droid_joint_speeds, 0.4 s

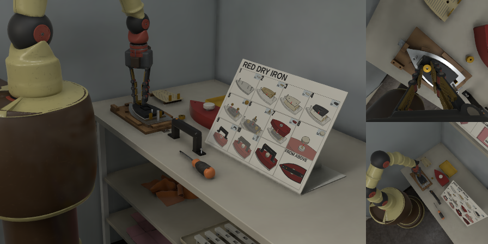R joints -5 7 44 107 0 22 152, 459 36 72, 1 0 -100, 54 -84 0, 22. Torso joints 252. Base. Camera -667 -1412 701, 63 68 -37, 74 -68 1

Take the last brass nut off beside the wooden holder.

[0.00, 0.00, 0.00, 0.00, -0.02, 0.01, -2.03, 0.91, 0.000, 0.000, 0.000, 0.000]
